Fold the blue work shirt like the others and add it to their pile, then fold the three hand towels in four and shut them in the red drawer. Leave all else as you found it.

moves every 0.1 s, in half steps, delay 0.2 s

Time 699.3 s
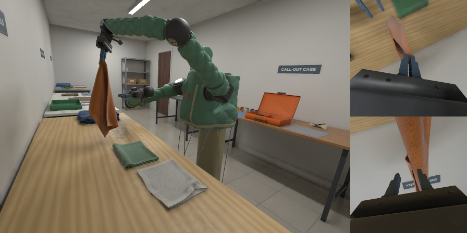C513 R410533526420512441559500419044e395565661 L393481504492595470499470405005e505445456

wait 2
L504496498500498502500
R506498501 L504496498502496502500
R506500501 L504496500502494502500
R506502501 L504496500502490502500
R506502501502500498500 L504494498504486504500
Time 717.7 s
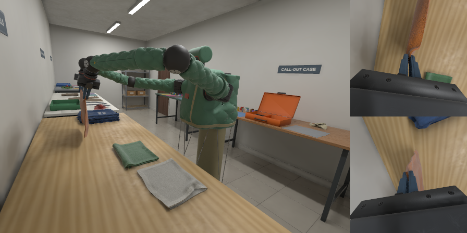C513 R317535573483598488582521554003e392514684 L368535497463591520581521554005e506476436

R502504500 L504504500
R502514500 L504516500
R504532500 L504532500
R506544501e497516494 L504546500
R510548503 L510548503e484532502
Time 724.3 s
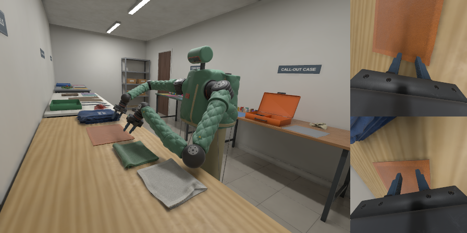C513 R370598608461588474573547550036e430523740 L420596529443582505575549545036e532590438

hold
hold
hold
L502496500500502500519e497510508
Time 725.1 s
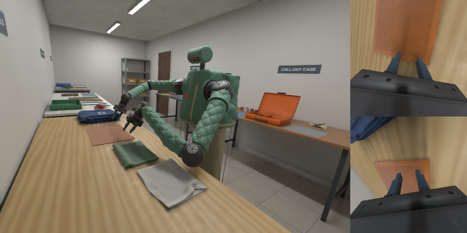C513 R370598608461588474573547550036e430523740 L420595529444582505575549544052e531588436

L502488498492514501496
L502486498490516501500
L502484500488516501500
L502484500488516501500
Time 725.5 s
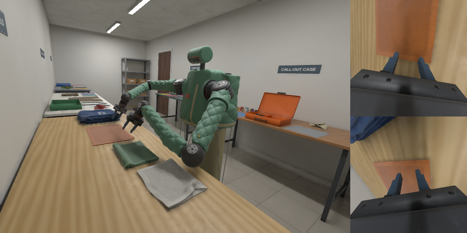C513 R370598608461588474573547550036e430523740 L421594529443582505578552534051e531588436

L502486500488518501497
L502484500488518501500
L502484500488518501500
L504484500490516501500
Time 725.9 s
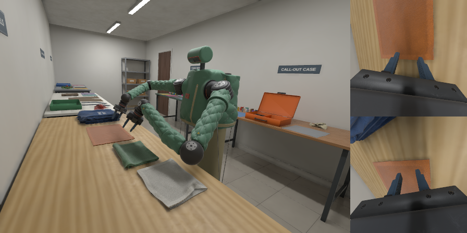C513 R370598608461588474573547550036e430523740 L420591529443582505581554521048e529584434

L504484498490516501496e491474489
L502484498488518501500e489472489
L502486500488518501500e489474493
L502484500488516501500
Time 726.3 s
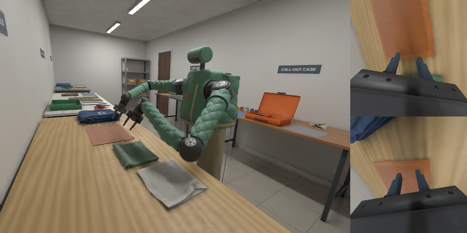C513 R370598608461588474573547550036e430523740 L421588529444582505583556504044e527579432

L502484498490516501497
L502486498490516501500
L504488500490514501500
L504488500492512501500
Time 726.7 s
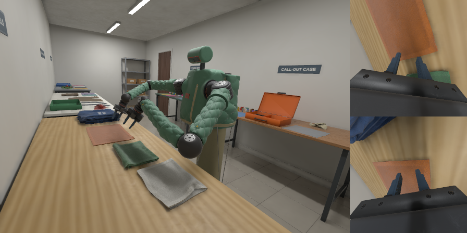C513 R370598608461588474573547550036e430522740 L420585529444582505582557489041e525573430

L502488500494510501500
L502492498496508502500
hold
hold
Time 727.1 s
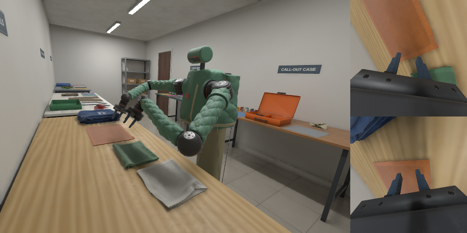C513 R370598608461588474573547550036e430523740 L420584529443582505580556479041e525570429

L502496500
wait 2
L504498500
hold
Le492482495
Le489454485
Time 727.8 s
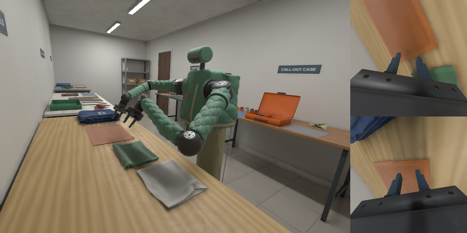C513 R370598608461588474573547550036e430523740 L421583529443582505580556478041e525569429

Le488436481
Le486430483
Le488432483
Le487434487
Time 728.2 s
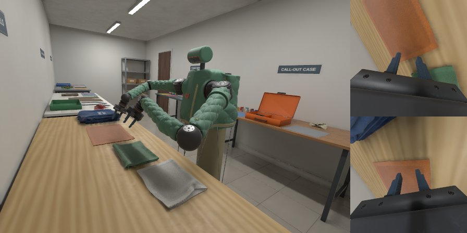C513 R370598608461588474573547550036e430523740 L421584529443582505580556478041e524561426

Le487434489
Le485432493
Le484432495
Le486432495
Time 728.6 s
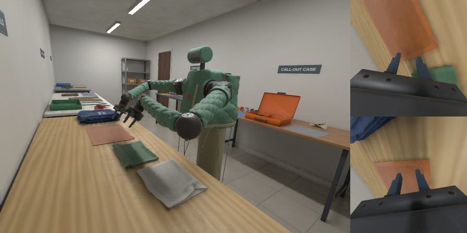C513 R370598608461588474573547550036e430522740 L421584529443582505580556478041e522546422

Le486432497
Le484434502
L502496500e484428502
Le483432506
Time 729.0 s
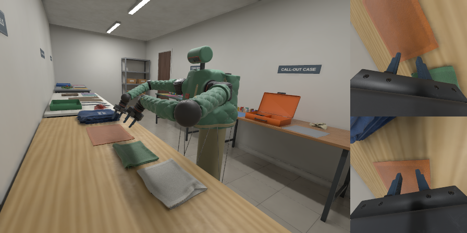C513 R370598608461588474573547550036e430523740 L421584529443582505579556478041e519532420

Le487450505
hold
hold
hold
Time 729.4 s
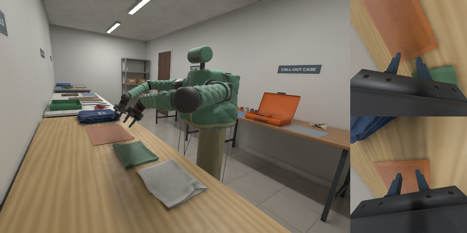C513 R370598608461588474573547550036e430522740 L420583529443582505579556478041e517518421

hold
R502496500500500502520
R500494498500498500500 L502496502498502498500
R500492496502496498500 L502496504496504496500
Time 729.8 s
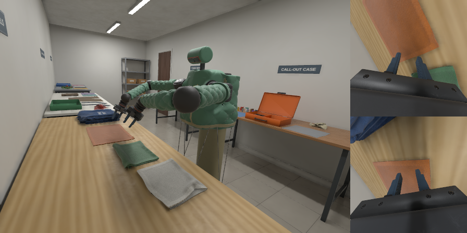C513 R370598608461588474573547550036e430523740 L420583529443582505580556478041e517517421

R499488492506492497500 L499494510495506493500
R497482488508486497500 L497494514493508491503
R494476483511480495500 L494492520491512487500
R494474479513478493500 L494492524489514485505
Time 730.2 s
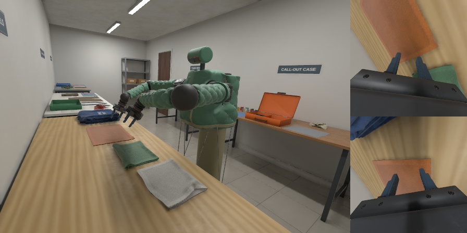C513 R370596607463589475571545554056e429523739 L420583531447584505581553473041e515515422

R492470477515476491500 L493490527488516483500
R492470479515474491500 L494488526488516483500e450466539
R492468479515474491500 L494488526488516483500e452466540
R492468477515474493500 L493488527490516483505
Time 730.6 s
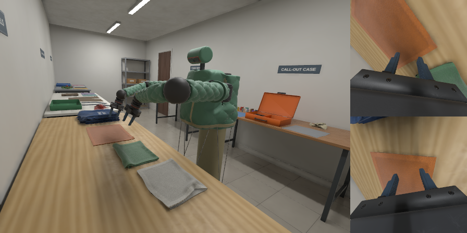C513 R368591603472593478563535569056e424524734 L418582536457590502583540461046e507509428

R492470477515474493500 L494490526488516483500
R492468479515474491500 L494488526488516483500
R492468479515474491500 L494488526488516481500
R492470479515476493500 L492490525490516483504
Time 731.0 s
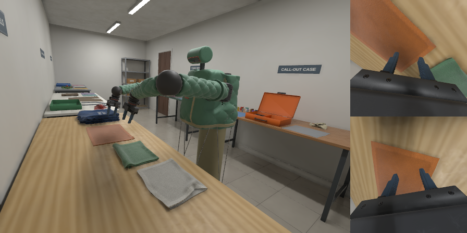C513 R366586599480596483551525582056e418525728 L416580540467595499582528450051e498502435

R490472475515476493500 L492490525489516485500
R491478469513474493500 L494492526489516485500e457490546
R492486461511472495500 L491498527493514487500e459492546
R492496455508472497500 L489504527495512489500e464506539
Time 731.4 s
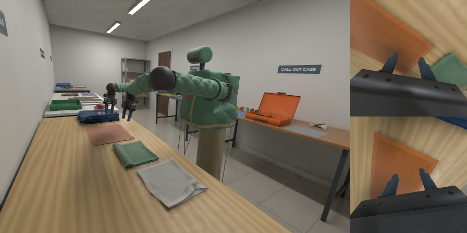C513 R363580594490599491534512593056e411526719 L414579547481598493577511437055e490498444

R491506447506470499500 L489512527499510492500e469524531
R492510441504470498500 L489514527503510492500e471528529
R490514435504470498500 L487516527503510494500e473528528
R490514435502470498500 L487516529502510496500e473526530
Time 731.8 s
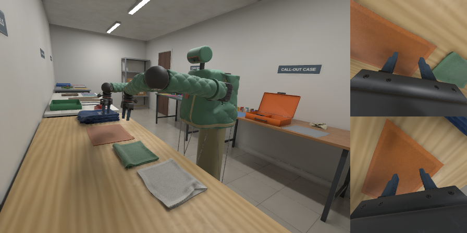C513 R360581584494600495513506599056e404527708 L411581553488599492572503431055e483497451

R492514437502470500500e468510431 L489518529502508496500e473528532
R492516437502470500500 L487516529503508494500e475528528
R492514435502470500500 L487516529503510494500
R492516435502470498500 L487516529502510496500
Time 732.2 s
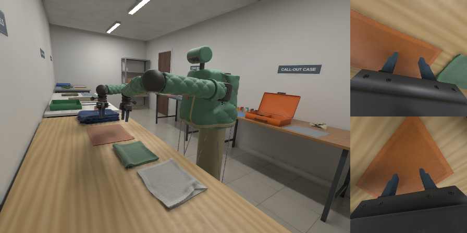C513 R358585570496600496491503600056e397529695 L408585559492600494567501426055e478501457

R490516437502470498500 L489516529504508496500
R490516435502470500500 L487516527505508494500
R492518435502470500500 L487518527503510494500
R492518439502472500500 L489520527502510496500
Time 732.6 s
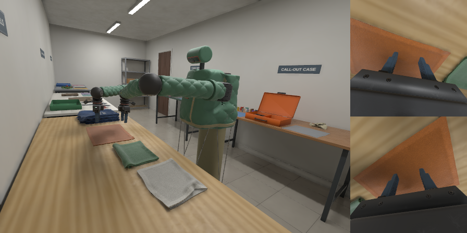C513 R355589556498600498469502595056e392531681 L404589565496600497562501422055e474506462

R493524447502474500500 L492528525502508496500
R494534453502476500500 L492536521502506496500e481536528
R495548467502484500500 L495546514502504498500e486534523
R498558480500492500500e496526461 L497558508
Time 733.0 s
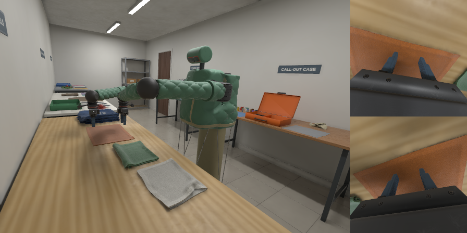C513 R353595544499600499450500587056e388534667 L401595570499600499557500418055e470511467

R503562492500496500500e500532478 L502562504500502500500
R500546496 L502548502
R504536498 L504536500
R502518498 L504520498
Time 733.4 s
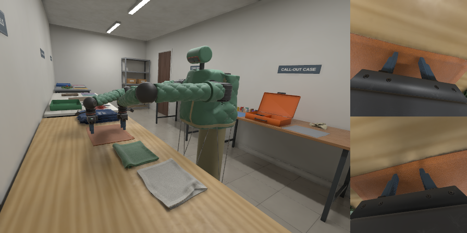C513 R352607540500600500445500583056e388538661 L400607572500600500555500417055e468517471

R504506498 L502506498
hold
hold
hold
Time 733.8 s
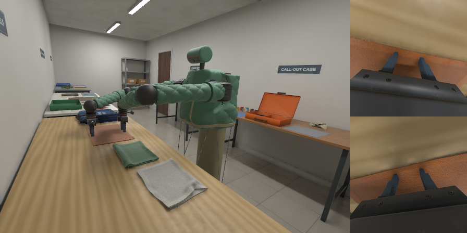C513 R352611540499600499445500583056e388540661 L401611572500600500555500417055e468520471

R502502500500500500490 L502504498500500500492
R502500500500500500490
hold
hold
R502502500502500500495 L502504498500500500493
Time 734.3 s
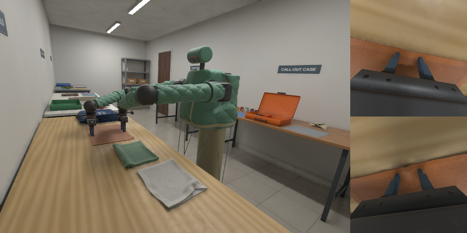C513 R352611540499600499445500583046e388540661 L401611572500600500555500416048e468521471

hold
hold
hold
R504500500500500500492 L502504498500500500492
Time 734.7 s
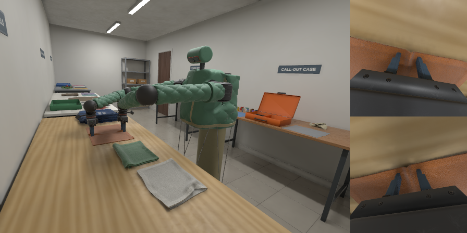C513 R352611540499600500445500583041e388540660 L401611572500600500555500416041e468521471

hold
hold
hold
R502502500500500500493 L502504498500500500493
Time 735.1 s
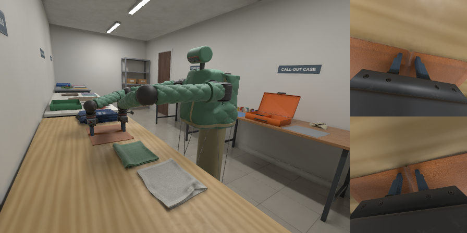C513 R352611540499600500445500583034e388540660 L401611572500600500555500416034e468521471

hold
hold
hold
R502500502500500500492 L504504498498498500492
hold
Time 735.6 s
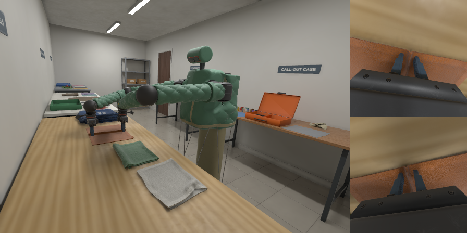C513 R352611540499600500445500583027e388540660 L400611572500600500555500416028e468521471

L504504498500500500500
hold
R504502500502500500493 L504504498500500500491
hold
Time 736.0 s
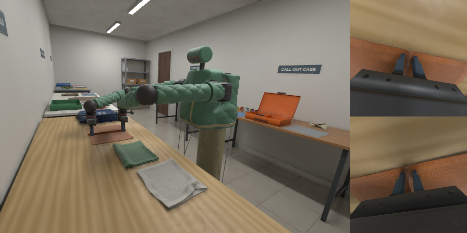C513 R352611540499600499445500583020e388540661 L400611572500600500555499417021e468521471

hold
hold
R504500500500500498493 L502504500500500500493
R504500500500500498493 L502504500500500500493
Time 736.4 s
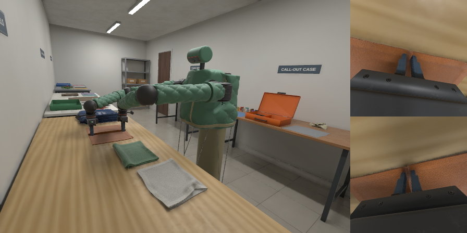C513 R352611540499600500445499583014e388540660 L400611572500600500555500417014e468521471

hold
hold
hold
R502502500500500500490
hold
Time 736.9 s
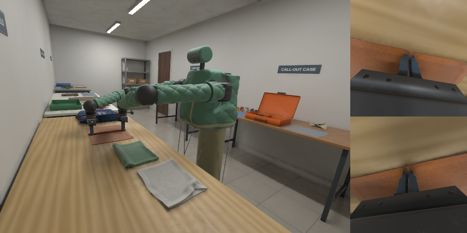C513 R352611540500600500445500583006e388540660 L400611572500600500555500417006e468521471

hold
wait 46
R502492502 L504496498
R502480502 L504484500
R502460502 L502462500
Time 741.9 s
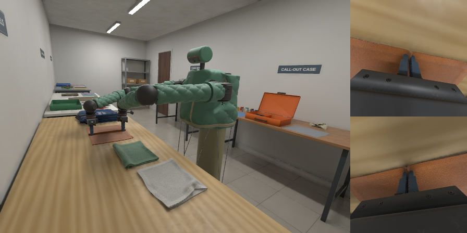C513 R352611540500600500444500583004e388541660 L400611572500600500555499417006e468521471

R504440500 L502440502
R504430500 L504432502
R502426502e495474491 L504430504e500470502
R499432506504502502500 L500432504502500502500e500468502
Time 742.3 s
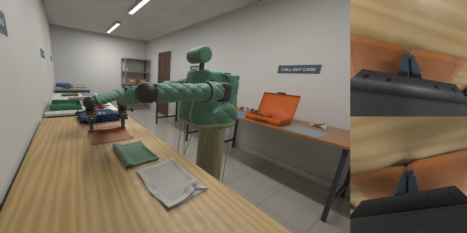C513 R352602540500600500445500583004e388538661 L400602572500600500555500417005e468517470

R497432506 L497430508504500502500
R497434508506500503500 L495432510506500505500
R495430512508500505500 L495432512508500505500
R495430514509500507500 L495432512508500505500
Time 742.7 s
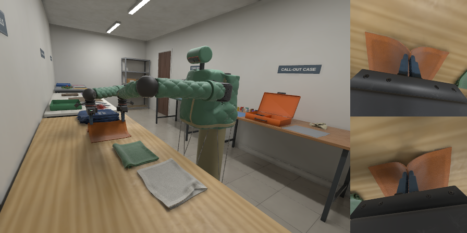C513 R351590541499600501445498584004e387532662 L400590573499600501555501417005e469509469

R495430514509500507500e495468487 L495432514508500505500e500484502
R495430514510500505500e495468485 L493430513509500507500e500482502
R493432515510500505500e497472488 L493434513509500507500
R493436513508500505500e497476486 L493436513508500505500e500498502
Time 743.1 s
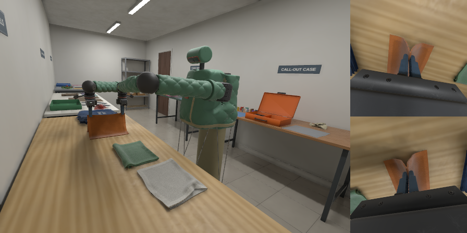C513 R349574544494600507445491583004e386525662 L398574576495600507555509417005e470504468

R495440512507500507500 L495440514508500505500e500496502
R497452510508500505500 L497452510506500505500
R499464506 L499466506504500502500
R502484502 L502486504
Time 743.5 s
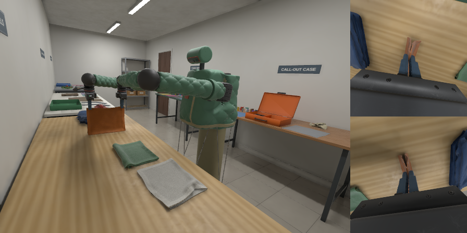C513 R347562547491599513446484582004e386518662 L396562579491599513555516418005e471500468

R502494500502500502500
hold
hold
L504496498
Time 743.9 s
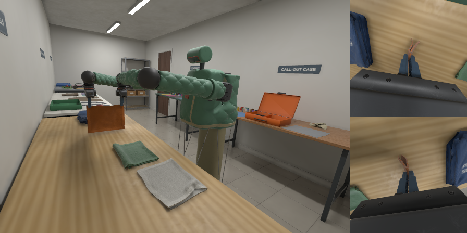C513 R347559548490599514446483582004e386516661 L396559580491599514554517418005e471498468

hold
hold
hold
hold
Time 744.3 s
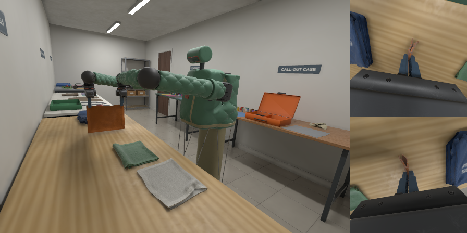C513 R347559547490598514446482582004e386515661 L396559580491599514554517418005e472498467

hold
hold
R504496496500500500500 L506496497
R507496493 L509496493
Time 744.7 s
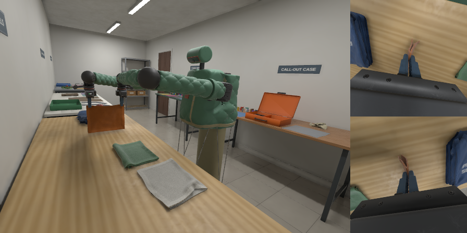C513 R347559548490598514446482582004e386516661 L396559580491599514554516418005e472498468

R511496485498500500500 L511498487498500500500
R518496480496500498500 L516498481
R523496472496500498500 L521498472496500498500
R525496464496500498500 L525496464494500495500
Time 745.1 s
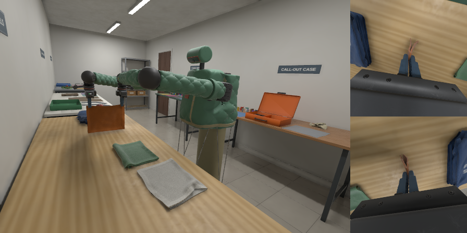C513 R348559545491599513446484582004e386516660 L397559578491599513554516418005e472498466

R530498457494500495500 L532496457492500495500e516496477
R535498453492500495500 L537498453492500495500e518492476
R539498445490500495500 L539498447492500495500
R542496444490500495500 L540496443492500495500
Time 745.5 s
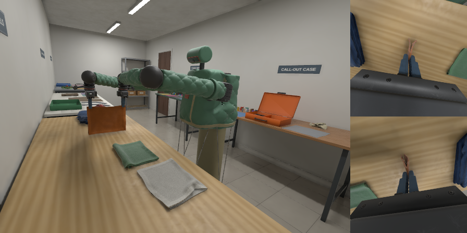C513 R353559538494599509445489583004e385517656 L402560570494599509555511417005e476497461

R542500442491500493500 L542498440491500493500
R540498441491500493500e497508451 L542498442491500493500
R540496443490500495500e498510456 L540498443491500493500
R542494444490500495500e498512454 L540498443490500495500
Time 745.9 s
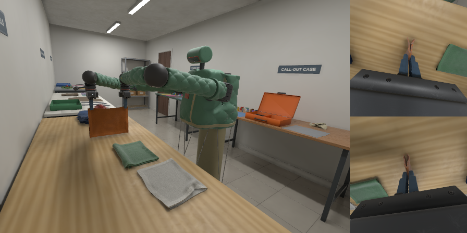C513 R361560527497600504445495583004e384520648 L409560559497600504555505417005e482494454

R544498442491500493500 L542496442490500495500
R544500440491500493500 L544498442491500493500e531498469
R540496441490500495500 L540496443491500493500e529490473
R540498443490500495500 L540498443491500493500
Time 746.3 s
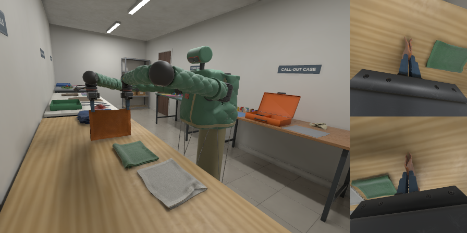C513 R370560513502600496445504583004e384521640 L418560545502600496555496417005e489492446

R539498445490500495500 L539498445493500493500
R537498449492500495500 L537498449492500495500
R532498455492500495500 L532498455492500495500
R528496460492500495500 L530496463494500495500
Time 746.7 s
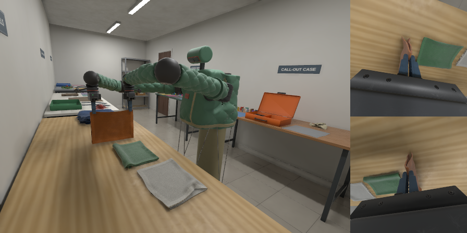C513 R378560501506599490445511583004e384523632 L426560534506599491555489417005e496489440

R523496470494500495500 L523498470494500495500
R518496478496500498500 L518498476
R514498483 L513496485e509500493
R511498489498500500500 L509496489498500500500
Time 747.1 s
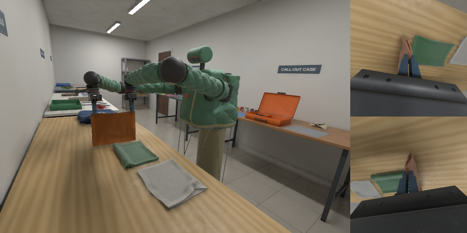C513 R382560494509599486446516582004e385525626 L431560526509599486554483418005e502488435

hold
hold
hold
hold
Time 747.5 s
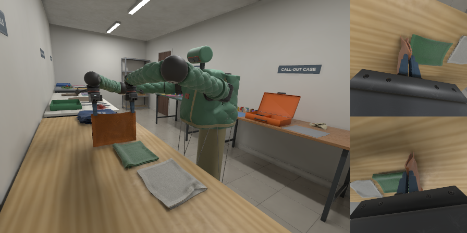C513 R384560492509599485446517582004e385526625 L432560524509598485554482418005e504487434

R504496498
hold
hold
hold
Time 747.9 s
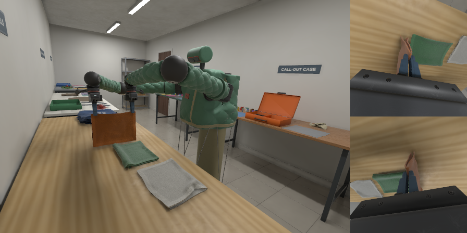C513 R384560492509599485446517582004e385526625 L432560524510598485554482418005e504487434

L502498500
hold
hold
R500502504498500498500 L500502504
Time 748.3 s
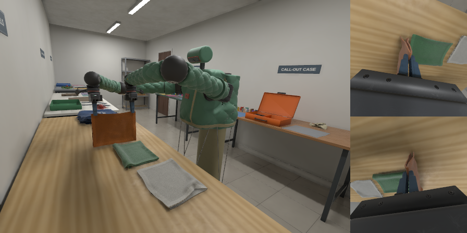C513 R384560492509599485446517582004e385526625 L432560524510598485554482418005e504487434

R497510510 L497510510498500498500
R490522519496500498500e500518516 L490522519496500498500
R485528527494500497500 L485530527494500497500
R479526534492500495500 L481528534494500497500
